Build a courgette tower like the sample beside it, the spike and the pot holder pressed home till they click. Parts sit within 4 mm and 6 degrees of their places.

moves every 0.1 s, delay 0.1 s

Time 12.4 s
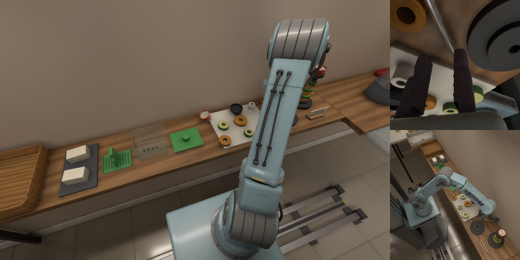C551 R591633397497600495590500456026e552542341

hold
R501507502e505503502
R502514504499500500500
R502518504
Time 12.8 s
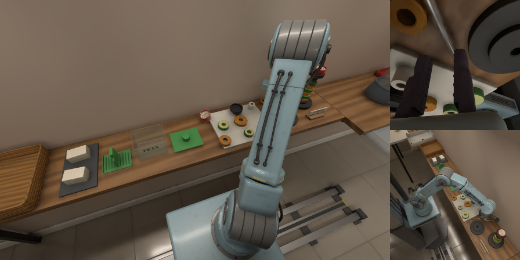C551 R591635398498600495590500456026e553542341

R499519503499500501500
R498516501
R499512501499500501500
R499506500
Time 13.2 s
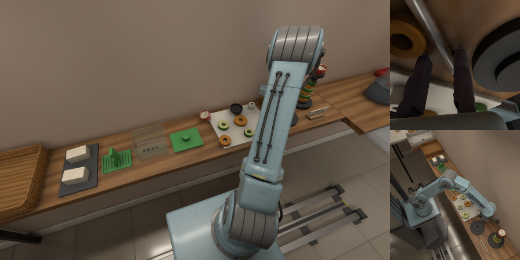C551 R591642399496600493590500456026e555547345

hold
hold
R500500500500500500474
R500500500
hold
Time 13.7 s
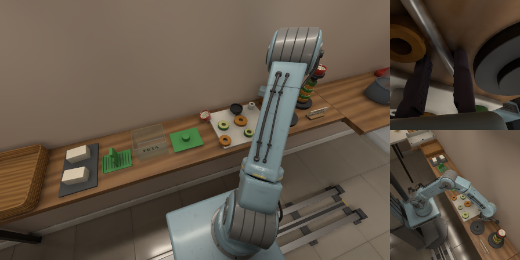C551 R591643399496600493590500456023e555547346

hold
hold
hold
hold
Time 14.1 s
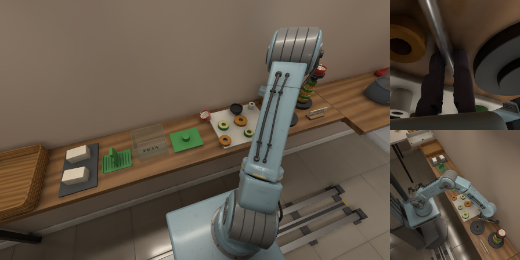C551 R590643399496600493590500456011e555547346

hold
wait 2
R501499500
hold
hold
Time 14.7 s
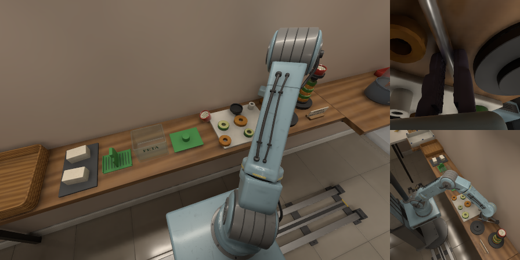C551 R591643399496600493590500456011e555547346

R500500500
hold
R500498500
R501488498
R502478495501499499500
R504476493504497498500
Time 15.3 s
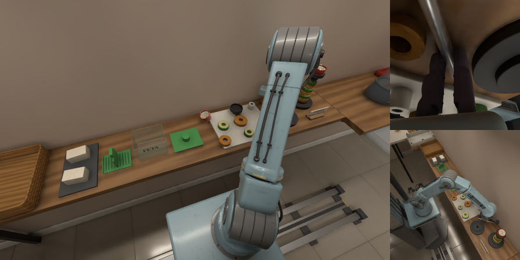C551 R591640398496600493590500456011e554545343

R506478492507494497500
R506484494510492495500
R505490497512491495500
R504494499513491496500
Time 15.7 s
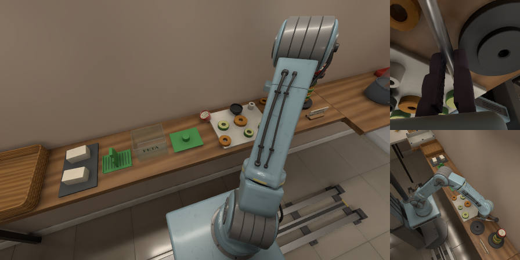C551 R593632396501600503593500463011e553538336

R504495499513491496500
R503495499512491496500
R502495499512491497500
R503495498512491498500
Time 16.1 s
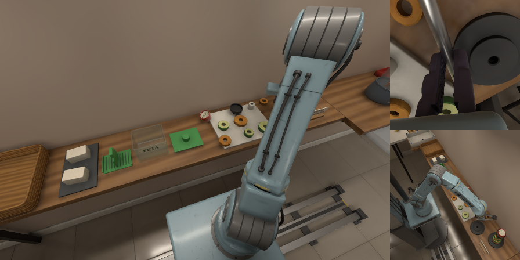C551 R595630395506597522597500477011e555533328

R503495498512491499500
R503496499512491499500
R503496499512492499500
R502496499512492499500e526498477
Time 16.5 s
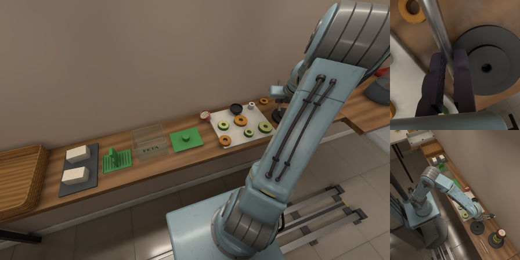C551 R596628394503591542600500492011e563530317

R502496498511492500500e530500476
R503496498511492501500e532503475
R503496498511492501500e532506475
R503497498511492501500e533508476
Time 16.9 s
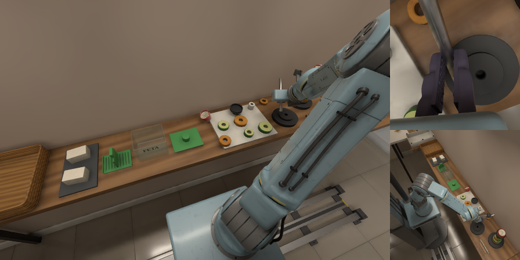C551 R597627394498583556600500503011e573530309

R502497498511492501500
R502497498511492501500
R503497498511492502500
R503497498511492502500
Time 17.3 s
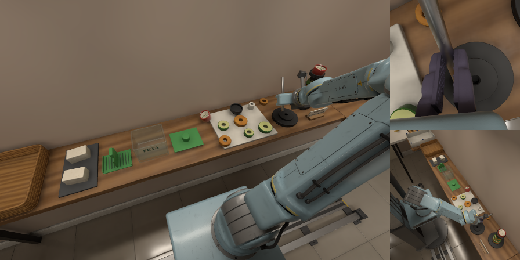C551 R598625393490573568599500515011e589535298

R502497498511492502500
R502497497511492503500
R502498497511492504500
R503498497510492504500
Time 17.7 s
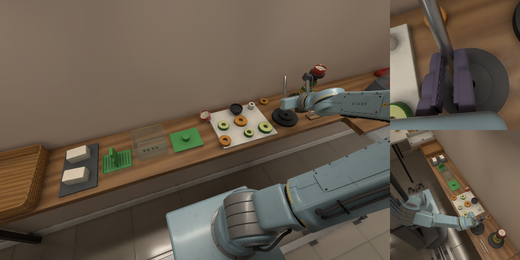C551 R599624392479560577596500527011e606546286

R503498498510492503500
R502498497511492504500
R503499496511492505500
R502499496511491505500
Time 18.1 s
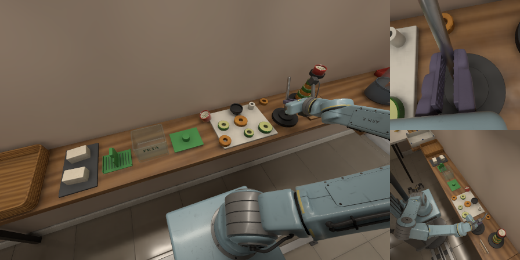C551 R600623391466546582592500538011e618560278

R502499497511491505500
R503499496511491506500e518536490
R502499496510491507500e516536492
R503501495510491507500e513534495
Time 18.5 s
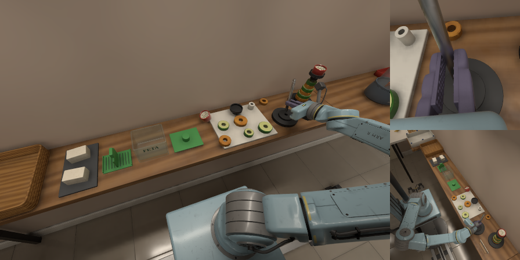C551 R601622389450526583586500552011e628579272

R505501495510491507500
R507502494508493506500
R506502494506495504500
R504502496
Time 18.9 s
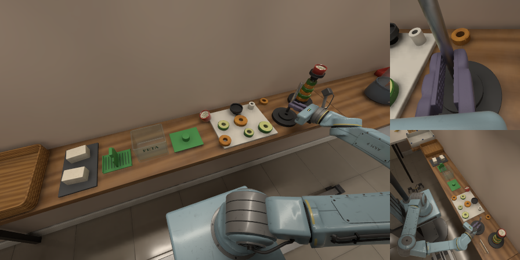C551 R603623386439510579579500561011e631590270

R501501499501499501500
hold
hold
R498503500
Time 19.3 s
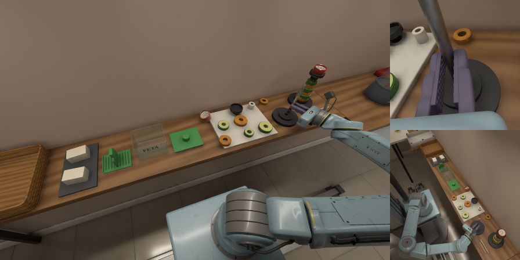C551 R604623386437508578578500563011e632591270

R497506500
R498507500
R499507500
R500507500
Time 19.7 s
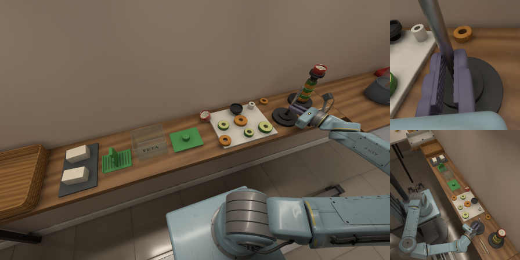C551 R603625386437508578578500563011e632593270

R500507500
hold
R500501500
hold
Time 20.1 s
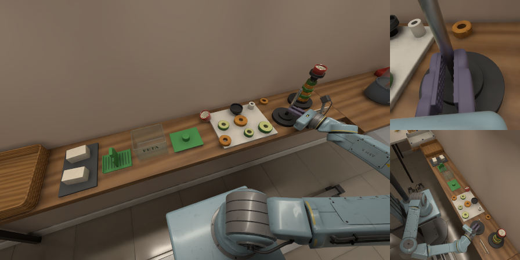C551 R603628386437508578578500563011e633594271

hold
R500504500
R500509500
R500510500
R500508500
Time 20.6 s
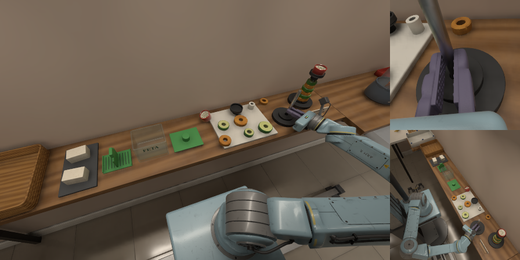C551 R603630386437507578578500563011e633596271

R500510500
R500512500
hold
hold
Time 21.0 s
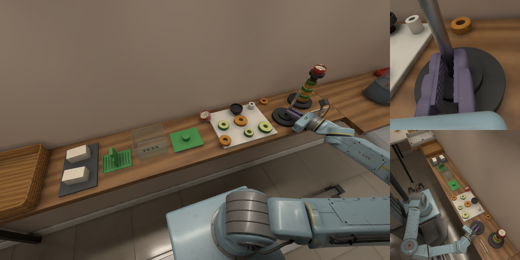C551 R603631386437505578578500563011e634599271

R500506500
R500503500
R500502500
hold
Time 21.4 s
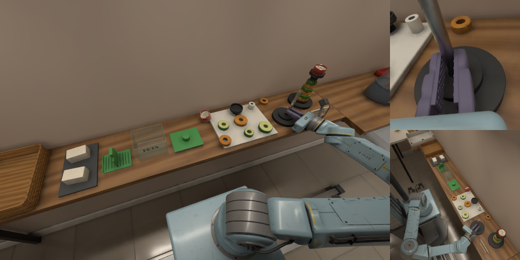C551 R603631386437507578578500563011e633597271

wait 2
R500501500
R500500500
R500499500
hold
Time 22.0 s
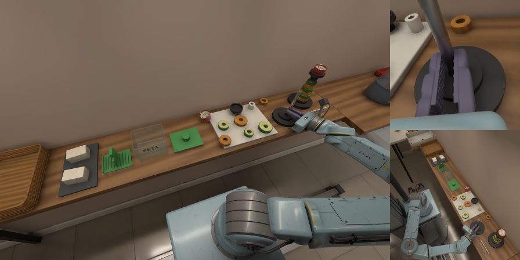C551 R603631386437507578578500563011e633597271

hold
hold
R500500500499500500519
hold
hold
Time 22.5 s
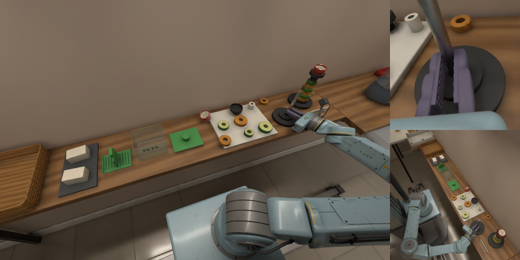C551 R603631386437508578578500563012e633596271

hold
hold
hold
hold
R506494495
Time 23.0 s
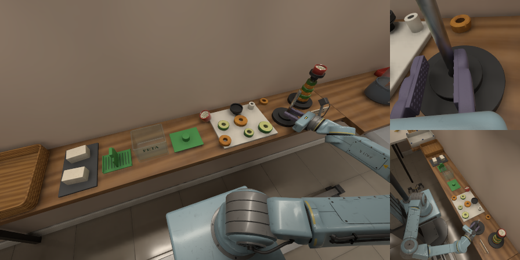C551 R603631386437508578578500563030e633596271

R511487491
R510482488499500499500e495483487
R502480487498500498500
R494480485495500496500
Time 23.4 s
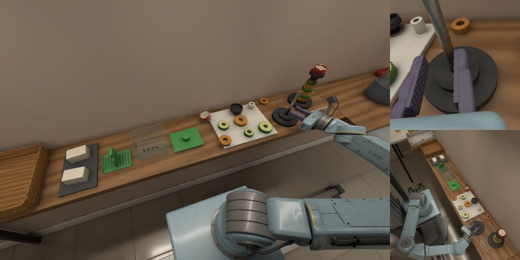C551 R606624381438511578578500563030e631589266

R487484485493500494500
R480489487491500492500
R476493490490500491500
R471497494488500491500
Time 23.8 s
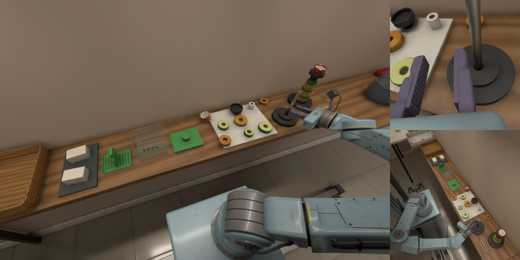C551 R600619376440525576578500562030e625575264

R468500496487500490539
R466502499487500489500e470455518
R465503501486500489500e467456524
R466505504486500489500e462458530
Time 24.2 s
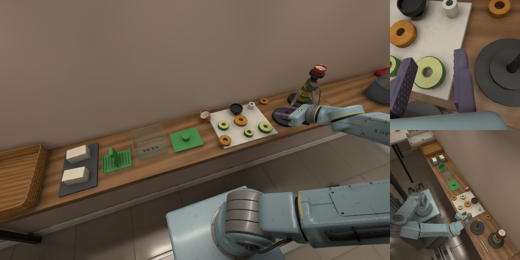C551 R584620374446551567578500562057e609550272

R466507506486499489500
R467508506486500489500
R467508507486500489500
R465510509487500490500
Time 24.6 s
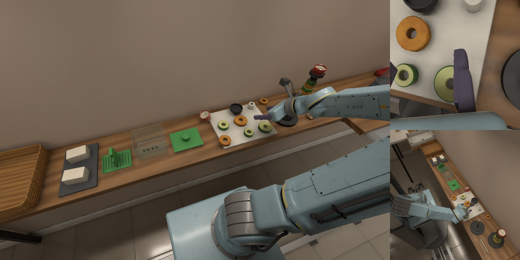C551 R569623377457573553578500563069e589533288

R466510511489500491500e460483535
R471508509493500494500
R479506506
R490504503499500499500
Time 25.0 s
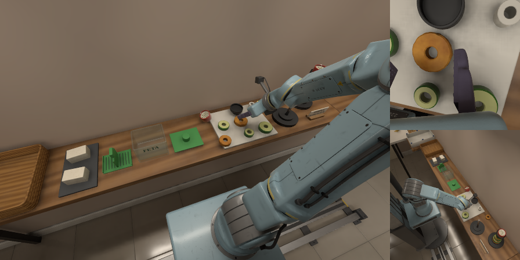C551 R558626381464582545578500563069e578529298

hold
hold
hold
R500500500
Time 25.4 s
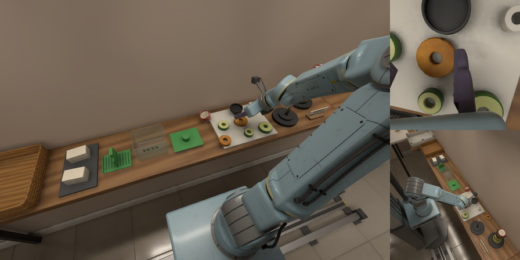C551 R556627381464582545578500563069e576528300

R500501500
R499507500
R499515500
R499521500
R499522500
